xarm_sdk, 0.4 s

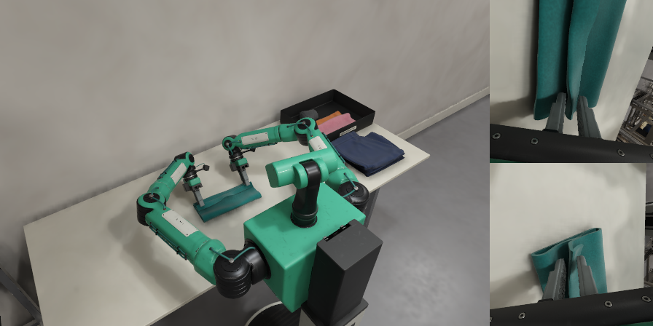R 584 -140 887, -65 5 -76, -76 5 65, 17. L 594 104 888, -64 4 -77, -77 4 64, 17. Base. Camera -417 508 2039, 64 -41 -65, -56 -83 -3
right.set_servo_cartesian([583.6, -140.3, 886.9, 139.7, 0.2, -94.0])
right.set_gripper_position(130)
left.set_servo_cartesian([594.5, 103.8, 888.1, 140.0, 0.2, -93.3])
left.set_gripper_position(130)
base.move(0.0, 0.0, 0.0)

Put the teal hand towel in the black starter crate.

right.set_servo_cartesian([591.1, -140.1, 888.6, 144.4, 0.2, -93.9])
right.set_gripper_position(154)
left.set_servo_cartesian([602.2, 103.7, 889.5, 145.3, 0.2, -93.3])
left.set_gripper_position(154)
